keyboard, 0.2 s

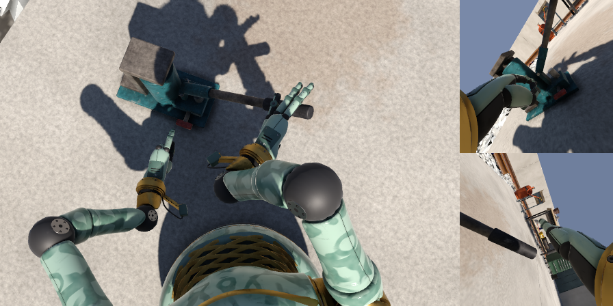R 120 788 141, 54 81 24, 36 -48 80, 25, tips 47 87 63, 22 121 81, 3 129 86. L -155 986 111, 4 91 41, -8 41 -91, 0, tips 28 -66 79, 24 -92 102, 4 -33 54. Camera 1093, 0 99 11, 100 0 0

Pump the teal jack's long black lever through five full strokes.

L> a2 r3 s1
